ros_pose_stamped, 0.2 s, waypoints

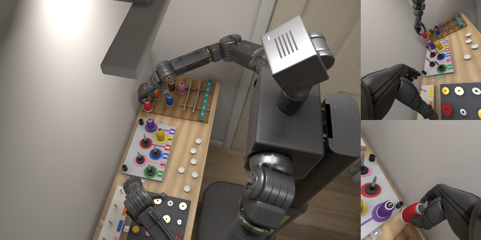R 555 -246 152, 0 0 -100, 94 33 0, 18, tips 13 17 104, 13 59 105, 5 36 55, -8 34 50, -18 33 45. L 452 188 196, 0 0 -100, -57 82 0, 81, tips 13 10 103, 18 -89 104, 3 -89 105, -11 -90 102, -24 -88 86. Base. Camera 236 504 1201, 12 -54 -83, -98 -21 0
right_pose: {position: {x: 0.5553, y: -0.2464, z: 0.1520}, orientation: {x: 0.577, y: 0.817, z: -0.002, w: 0.002}}
right_gripper: {position: 0.0179}
right_thumb: {thumb_x: 0.0128, thumb_y: 0.0171, thumb_z: 0.1044}
right_index: {index_x: 0.0125, index_y: 0.0588, index_z: 0.1053}
right_middle: {middle_x: 0.0055, middle_y: 0.0364, middle_z: 0.0554}
right_ring: {ring_x: -0.0079, ring_y: 0.0338, ring_z: 0.0503}
right_little: {little_x: -0.0178, little_y: 0.0331, little_z: 0.0454}
left_pose: {position: {x: 0.4516, y: 0.1879, z: 0.1960}, orientation: {x: 0.301, y: -0.954, z: -0.002, w: 0.001}}
left_gripper: {position: 0.0806}
left_thumb: {thumb_x: 0.0126, thumb_y: 0.0103, thumb_z: 0.1033}
left_index: {index_x: 0.0177, index_y: -0.0890, index_z: 0.1043}
left_middle: {middle_x: 0.0033, middle_y: -0.0895, middle_z: 0.1053}
left_ring: {ring_x: -0.0106, ring_y: -0.0901, ring_z: 0.1021}
left_little: {little_x: -0.0237, little_y: -0.0879, little_z: 0.0858}
base: {forward: 0.0000, left: 0.0000, turn_left: 0.000}

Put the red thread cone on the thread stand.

right_pose: {position: {x: 0.5453, y: -0.1751, z: 0.1613}, orientation: {x: 0.530, y: 0.848, z: 0.002, w: -0.002}}
right_gripper: {position: 0.0030}
right_thumb: {thumb_x: 0.0136, thumb_y: 0.0298, thumb_z: 0.1019}
right_index: {index_x: 0.0141, index_y: 0.0469, index_z: 0.1023}
right_middle: {middle_x: 0.0054, middle_y: 0.0364, middle_z: 0.0540}
right_ring: {ring_x: -0.0080, ring_y: 0.0339, ring_z: 0.0495}
right_little: {little_x: -0.0176, little_y: 0.0331, little_z: 0.0445}
left_pose: {position: {x: 0.4517, y: 0.1880, z: 0.1960}, orientation: {x: 0.301, y: -0.954, z: -0.001, w: 0.001}}
